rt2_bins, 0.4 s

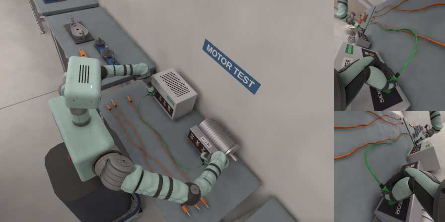R 544 -295 68, 22 -13 -97, -3 99 -14, 10, tips 13 25 105, 17 48 106, 4 48 105. L 536 322 69, 21 14 -97, -2 99 14, 10, tips 12 -26 105, 18 -48 106, 4 -48 105. Base. Camera -57 -539 1208, 42 46 -78, 83 -55 12

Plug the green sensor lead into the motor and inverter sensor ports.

0 133 128 129 128 128 128 255 127 129 128 128 128 128 128 128 128 133 129 128 128 128 128 255 128 128 128 128 128 128 128 128 128 128 128 128
